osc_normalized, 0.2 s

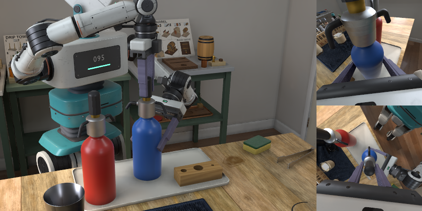R 471 -41 305, 1 1 -100, -46 89 0, 43. L 469 -40 121, 19 -77 -61, -97 -24 0, 95. Base. Camera 1322 -760 700, -69 62 -37, 67 74 0

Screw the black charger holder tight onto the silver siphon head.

[0.001, -0.002, 0.005, 0.008, 0.004, 0.391, 0.56, 0.000, 0.000, 0.000, 0.000, 0.000, 0.000, -0.31, 0.000, 0.000, 0.000]
